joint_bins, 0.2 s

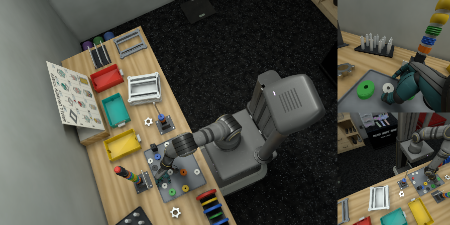R joints -11 49 -19 125 133 51 -111, 462 61 780, 3 54 -84, 100 -6 0, 29, tips 13 11 105, 12 68 106, 6 36 62. Torso joints 556. Base. Camera 290 330 2268, -1 -40 -92, -91 38 -16

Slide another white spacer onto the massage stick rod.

128 137 130 121 132 129 126 77 128 129 128 128 127 128 127 128 128 128 128 128 128
